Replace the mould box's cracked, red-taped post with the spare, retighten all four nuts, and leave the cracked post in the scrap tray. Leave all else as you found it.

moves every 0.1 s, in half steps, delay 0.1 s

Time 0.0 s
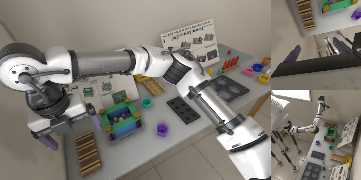C542 R450587304500600500591500543110e524562342

hold
B505500500
B518500500
B533500500
B540500500
B536500500
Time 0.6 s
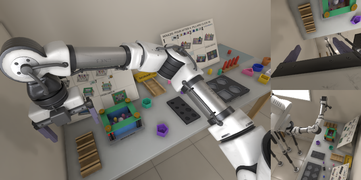C542 R446587312500600500591500543110e521561349

B522500500
hold
hold
hold
hold
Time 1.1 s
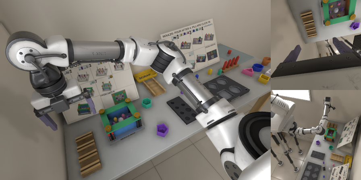C542 R443587319500600500591500543110e516562358

hold
hold
hold
R503504502500520500460e517474498
R507510508500544500460e530462498
R513514513500574500460
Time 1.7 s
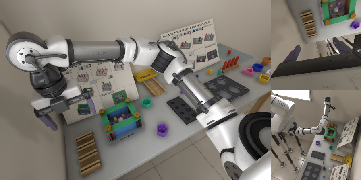C542 R443588320500600500593500537110e518560358

R515520517500598500500e529488508
R515522520500612500500e531490509
R518522519500616500460
R518522519500618500465e536482506
R518524519500618500500e528496509
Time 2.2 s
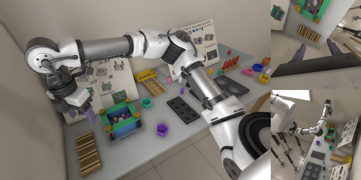C542 R447593324500600500587500451070e527554359

R517524521500616500500e523510513
R517524521500616500500e523512513
R516522518500618500500e523514513
R518522519502618501500e524508511
R518522519502616501500e523512513
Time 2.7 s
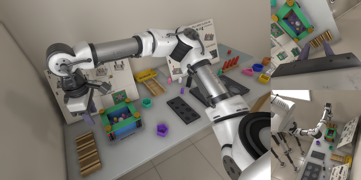C542 R451599329500600500497500400045e534555362

R518522519500616500500e523510510
R515524517500618500500e518514509
R512526514500618500500e519502505
R509528512500618500500e514512508
R508530509500618500500e512508507
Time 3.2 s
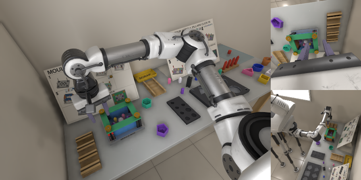C542 R456606334500600500410500456045e539557364

R506532505500616500500e505520509
R503528502500610500500e503512505
R502524501500586500500
R502516501500558500500
R500508500500530500500
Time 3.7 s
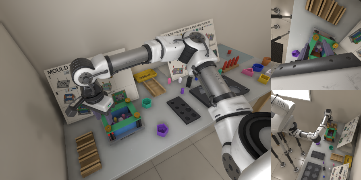C542 R457613335500600500414500552045e541560366

hold
hold
hold
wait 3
R500508500
R500520500
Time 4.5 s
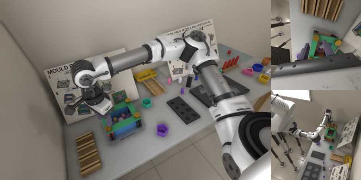C542 R457614335500600500422500563045e541559365

R500534500
R498544499500502500500
R498546499
R500542500
R500532500
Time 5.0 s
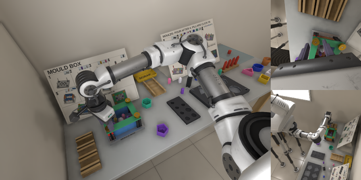C542 R457625335500600500423500563045e541562367

R500522500500500500460
R498512499500500500460
R500504500500500500460
R500500500
R500498500500500500466
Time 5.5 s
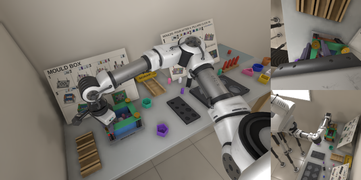C542 R457629335500600500423500563027e540564367

hold
R500500500500492500500
R500498500500450500500e498520506
R500498500500404500500
R500498500500382500500
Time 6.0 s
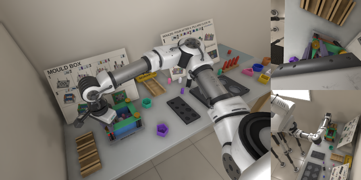C542 R457629335500600500409500542025e540566368

R500498500500380500500
R500498500500380500500
R500498500500380500500
R500498500500380500500e493532505
R500498500500378500500
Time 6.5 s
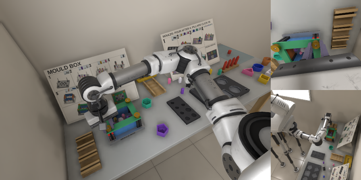C542 R457629335500600500422500437025e539573370

R500498500500378500500
R500498500500380500500
R500498500500380500500
R502498501500378500500
R502498501501378498500
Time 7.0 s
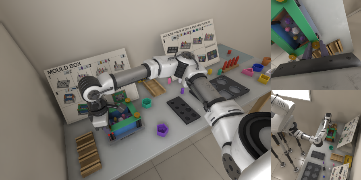C542 R457629335500600500523500403025e538580371

R502498501501380498500
R500498500500380500500e494520501
R500498500500380500500e498496499
R502498501500380500500e506484499
R500498503500378500500
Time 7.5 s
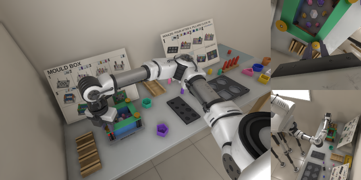C542 R457629335500600500598500479025e538583371

R500498503500378500500
R499498502501380498500
R499498502501380498500e498490499
R499498502500380500500e501484498
R499498502500380500500
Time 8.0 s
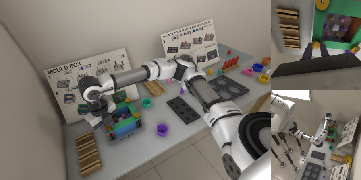C542 R457629335500600500562500579025e538583371

R499498502500386500515
R499498502500428500510
R499498502500474500500
hold
hold
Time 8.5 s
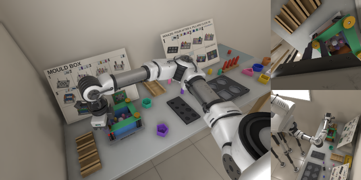C542 R457629335500600500500500600027e538584371

hold
hold
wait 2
R501500498500550500500
R501500498500600500500
R500500500500620500500
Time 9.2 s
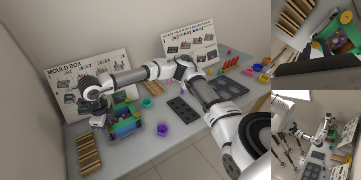C542 R457628335500600500525500597035e538583371

R500500500500620500500
R500500500500620500500
R500500500500620500500
R500500500500622500500
R500500500500622500500
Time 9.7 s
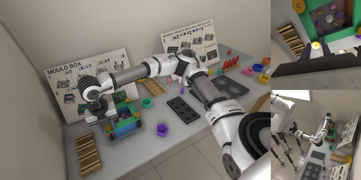C542 R457628335500600500598500520035e539577370

R500500500500620500500
R500500500500620500500
R500500500502620501500
R500500500502620501500e504478495
R500500500500620500500
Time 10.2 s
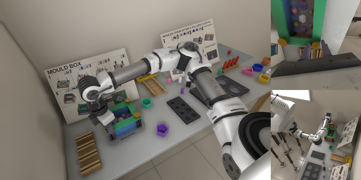C542 R457628335500600500560500420035e540570369

R500500500499622502500
R500498500500622500500
R500498500500620500500e501476493
R498500499500620500500e500500500
R500502500500620500500
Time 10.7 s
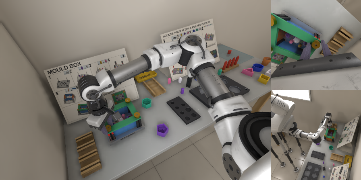C542 R457628335500600500454500411035e540563367

R500500500500620500500e502504501
R500498500500622500500e500506503
R500500500500622500500e501494498
R500500500500620500500e500500500
R501500498500620500500e500500500
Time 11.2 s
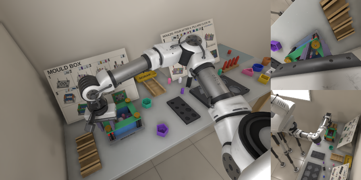C542 R457628335500600500400500503035e540563367

R502502501500612500465
R502500501500572500500
hold
R500500500500504500500
R500500500500492500500
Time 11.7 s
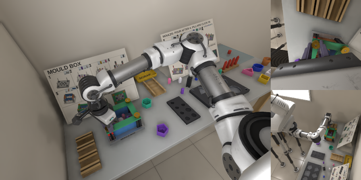C542 R457628335500600500423500563026e541560366

R500500500500450500500
R500500500500404500500
R500500500500384500500
R500500500501380498500e494536511
R500500500501378498500
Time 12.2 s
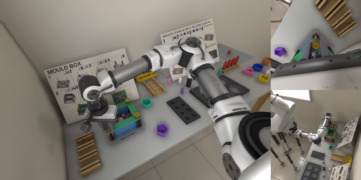C542 R457628335500600500400500499026e541565368

R500500500500378500500
R500500500500380500500
R500500500500380500500
R500500500500380500500
R500500500500380500500
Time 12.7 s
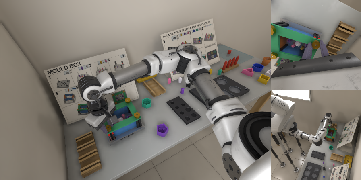C542 R457628335500600500457500410026e539573370

R500498500500378500500e495528503
R500498500500378500500
R502498501500380500500
R502498501500380500500
R502498501500378500500
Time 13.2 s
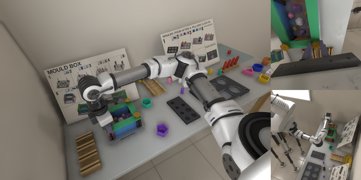C542 R457628335500600500563500422026e538580370

R500498500500378500500
R499498502500380500500
R499498502500380500500e498494499
R500498503500380500500e501486498
R500498503502380501500
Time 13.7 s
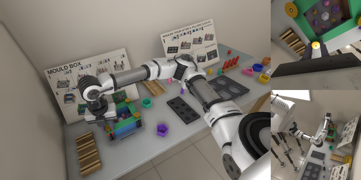C542 R457628335500600500597500523026e538583371

R499498502502380501500
R499498502500378500500
R499498502500378500500e501484498
R499498502500388500514
R499498502500430500509
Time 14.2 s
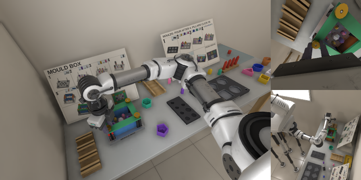C542 R457628335500600500522500598026e538583371

R499498502500474500500
hold
R500500500
hold
hold
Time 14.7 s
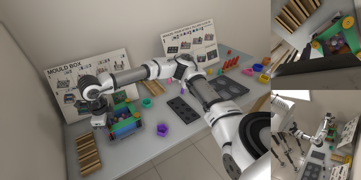C542 R457628335500600500501500600035e538582371

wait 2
R500500500500550500500
R500500500500600500500
R500500500500618500500
R500498500502620501500
R500500500500622500500
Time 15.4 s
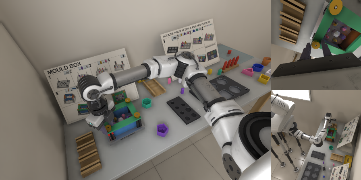C542 R457628335500600500555500583035e538579370

R500500500500622500500
R500500500500620500500
R500498500500620500500
R500500500500620500500
R500500500500620500500
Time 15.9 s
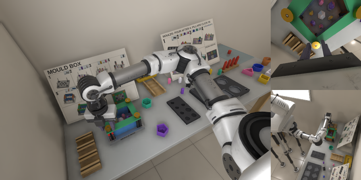C542 R457628335500600500599500486035e539572369

R500500500499620502500
R500500500502622501500
R500500500500622500500
R498500499500620500500e501484496
R500498500500620500500e501496498
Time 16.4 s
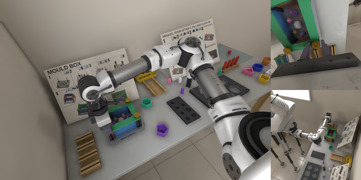C542 R457628335500600500530500405035e540564367

R500500500500620500500e502492497
R500500500500620500500e502504501
R500500500500622500500e502502501
R500500500500622500500e500500500
R500500500500620500500e499504502
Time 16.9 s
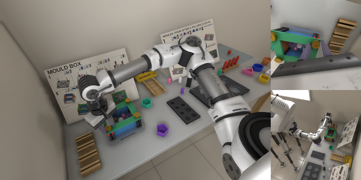C542 R457628335500600500427500432035e540564367

R500500500500620500500
R500500500500620500500e500500500
R500500500501620498500e499506502
R500500500500612500465
R500500500500572500500
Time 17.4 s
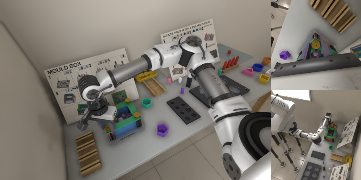C542 R457628335500600500407500536035e540564367

hold
R500500500500504500500
hold
hold
R500500500500492500500
